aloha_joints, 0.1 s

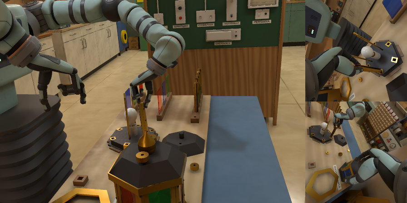R joints 122 97 -121 130 -99 41 -172, 410 -251 289, 0 0 -100, 80 60 0, 40, tips 13 3 104, 13 75 105, 5 37 62. L joints 97 27 -110 56 -64 106 -3, 477 69 159, 1 -21 -98, 100 4 0, 0, tips 13 -28 104, 14 -45 106, 5 -38 53. Torso joints 299. Base. Camera 731 -760 491, -24 91 -35, 97 22 -8
[1.693, 0.475, -1.915, 0.984, -1.122, 1.842, -0.050, 0.01, 0.013, -0.028, 0.104, 0.014, -0.045, 0.106, 0.005, -0.038, 0.053, 2.130, 1.689, -2.115, 2.273, -1.731, 0.712, -3.006, 0.50, 0.013, 0.003, 0.104, 0.013, 0.075, 0.105, 0.005, 0.037, 0.062, 0.299, 0.000, 0.000, 0.000]

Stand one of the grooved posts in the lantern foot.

[1.683, 0.465, -1.919, 0.962, -1.126, 1.847, -0.065, 0.00, 0.014, -0.038, 0.101, 0.016, -0.034, 0.102, 0.005, -0.038, 0.053, 2.130, 1.689, -2.115, 2.273, -1.731, 0.712, -3.006, 0.50, 0.013, 0.003, 0.105, 0.013, 0.075, 0.105, 0.005, 0.037, 0.062, 0.299, 0.000, 0.000, 0.000]
